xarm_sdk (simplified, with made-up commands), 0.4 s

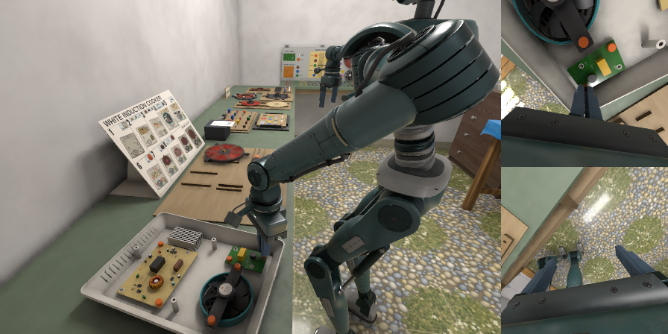R 378 -282 982, 0 0 -100, 0 -100 0, 110. L 136 502 823, 1 0 -100, 91 -40 1, 4. Base. Camera -131 849 1275, 58 -66 -47, -75 -66 -1
right.set_servo_cartesian([377.7, -282.2, 982.5, -179.8, -0.1, 0.0])
right.set_gripper_position(850)
left.set_servo_cartesian([135.7, 501.6, 822.6, 179.4, -0.3, 66.2])
left.set_gripper_position(32)
base.move(0.0, 0.0, 0.0)

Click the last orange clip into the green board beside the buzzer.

right.set_servo_cartesian([377.7, -282.1, 982.4, -179.8, -0.1, 0.0])
left.set_servo_cartesian([135.7, 501.7, 815.6, 179.5, -0.2, 66.2])
left.set_gripper_position(51)
